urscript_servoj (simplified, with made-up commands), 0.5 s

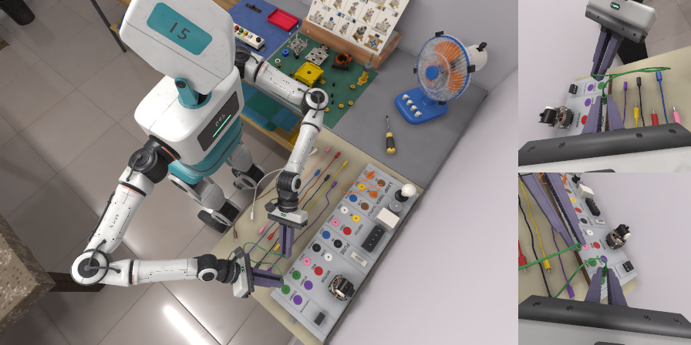R joints 97 80 -118 117 -134 20 9, 549 -298 101, 75 34 -58, 63 -64 44, 12. L joints 80 7 -93 86 -124 40 -2, 523 -207 107, 38 -67 -64, -90 -10 -43, 12. Torso joints 328. Base. Camera 564 -332 1096, -26 31 -91, 84 54 -6
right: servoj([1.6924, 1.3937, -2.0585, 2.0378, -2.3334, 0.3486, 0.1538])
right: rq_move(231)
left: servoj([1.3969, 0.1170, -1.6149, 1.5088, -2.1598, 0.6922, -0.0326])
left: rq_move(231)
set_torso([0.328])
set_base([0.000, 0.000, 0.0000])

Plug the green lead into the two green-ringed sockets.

right: servoj([1.6073, 1.3442, -2.0288, 1.9108, -2.2854, 0.2299, 0.5679])
right: rq_move(255)
left: servoj([1.2704, 0.0179, -1.4986, 1.1598, -1.8830, 0.5394, -0.0794])
left: rq_move(255)
set_torso([0.327])
